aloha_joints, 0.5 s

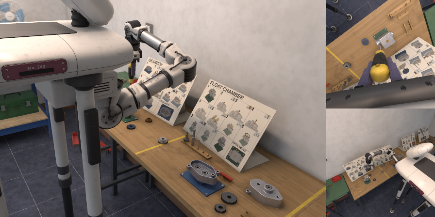R joints 9 107 -70 104 -73 99 -60, 562 347 291, 6 11 -99, 33 93 12, 31. Torso joints 665. Base. Camera -163 -848 753, 56 71 -43, 80 -60 6
[0.161, 1.861, -1.217, 1.823, -1.272, 1.730, -1.050, 0.29, 0.665, 0.000, 0.000, 0.000]

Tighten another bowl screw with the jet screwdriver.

[0.160, 1.858, -1.223, 1.826, -1.276, 1.726, -1.044, 0.20, 0.665, 0.000, 0.000, 0.000]
